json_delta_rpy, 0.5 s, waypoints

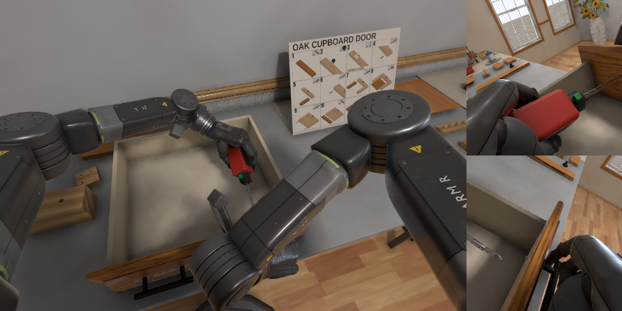R 256 -51 75, 22 6 -97, 37 -93 2, 57, tips 16 -5 124, 15 90 125, 7 45 63, -11 43 56, -22 42 51. L 455 16 92, -35 -34 -87, -1 93 -36, 15, tips 21 -32 123, 24 -74 126, 5 -49 112, -10 -37 102, -22 -40 100. Base. Head 5 48. Camera 90 8 581, 64 6 -77, 9 -100 0

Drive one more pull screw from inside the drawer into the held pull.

{"right": {"position": {"x": 0.6, "y": 0.3, "z": 0.2}, "rotation": {"roll": 0.1, "pitch": 0.0, "yaw": 0.1}, "grip": 0.44, "thumb": {"thumb_x": 0.2, "thumb_y": 28.1, "thumb_z": 1.0}, "index": {"index_x": 2.2, "index_y": -26.5, "index_z": -1.9}, "middle": {"middle_x": 0.0, "middle_y": 0.0, "middle_z": -0.1}, "ring": {"ring_x": -0.2, "ring_y": 0.3, "ring_z": -0.3}, "little": {"little_x": 0.5, "little_y": -0.4, "little_z": -0.1}}, "left": {"position": {"x": 26.9, "y": 120.7, "z": 74.7}, "rotation": {"roll": 3.2, "pitch": -23.8, "yaw": -10.3}, "grip": 0.01, "thumb": {"thumb_x": -1.8, "thumb_y": -23.7, "thumb_z": -8.7}, "index": {"index_x": -0.9, "index_y": 10.6, "index_z": -1.0}, "middle": {"middle_x": 0.1, "middle_y": 6.2, "middle_z": -4.6}, "ring": {"ring_x": 0.1, "ring_y": 5.5, "ring_z": -7.3}, "little": {"little_x": 2.0, "little_y": 1.9, "little_z": -1.0}}, "base": {"forward": 0.1, "left": 0.0, "turn_left": 0.0}}
